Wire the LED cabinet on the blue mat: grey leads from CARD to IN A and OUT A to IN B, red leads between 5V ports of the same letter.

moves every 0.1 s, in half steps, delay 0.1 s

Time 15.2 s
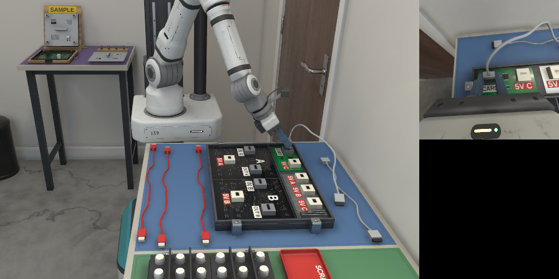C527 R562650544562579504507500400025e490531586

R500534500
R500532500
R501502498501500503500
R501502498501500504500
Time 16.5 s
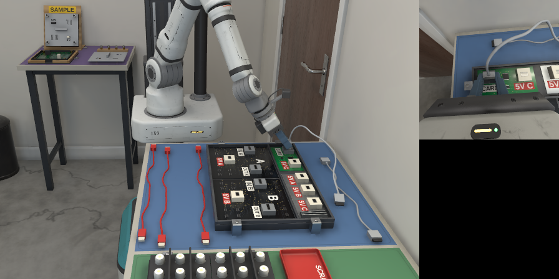C527 R562651544560580504507500400025e490531587

R498496499501500498518
hold
R490484499
R479466500
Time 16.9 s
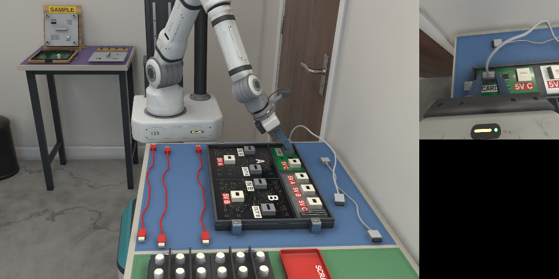C527 R562650544560580504507500400034e490531586

R466440494499500502500
R459420485497496503500
R467426471491484508500
R481446459483474514500
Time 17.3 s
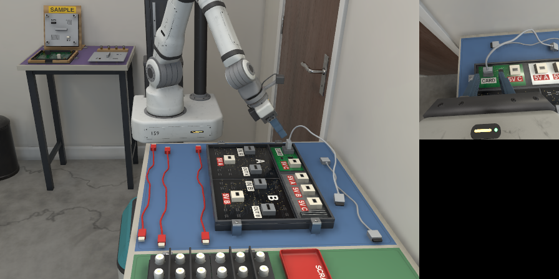C527 R555637542559580504509499400043e483526592

R503466442478464518500
R516476434473460521500
R528488429470458522500
R537496430468458523500
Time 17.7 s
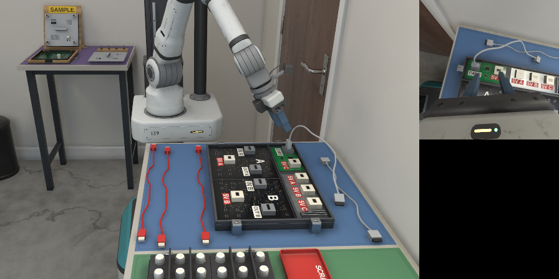C527 R556630530547588504535486407043e483526591

R544500432468458523500
R548504433467458525500
R552506434467458525500
R553508437466460527500
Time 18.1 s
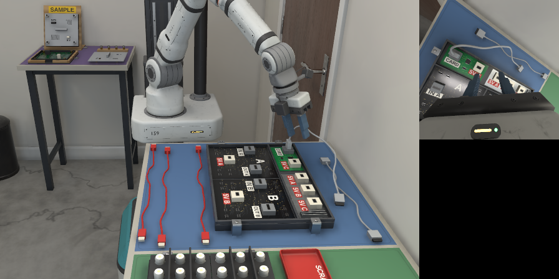C527 R565631515531595495564476427043e492533584

R555512438466462529500
R557516438466462529500
R555524438468462530500
R551528438467462532500
